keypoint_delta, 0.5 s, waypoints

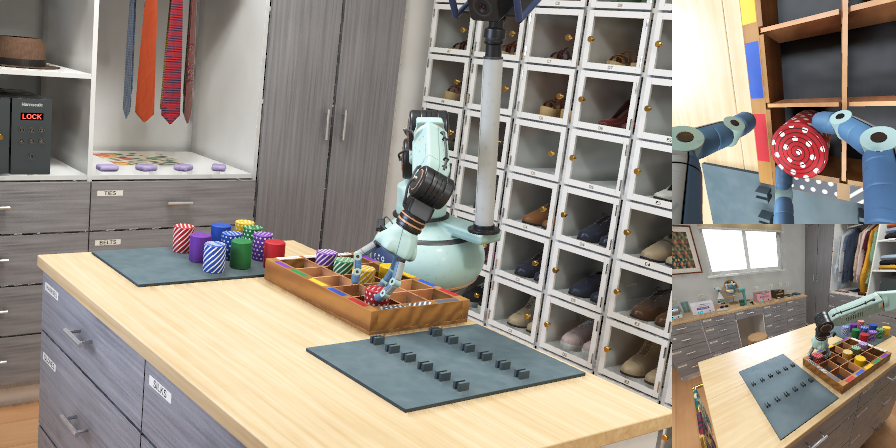R 129 517 1857, -41 91 1, 91 41 -3, 59, tips 0 -38 147, 33 19 147, -33 19 146. Base. Camera 601, 2 20 98, 100 -10 0

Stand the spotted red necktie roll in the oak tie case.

R500501500486493501514506500t500493500i506505500m495506500 B500500500
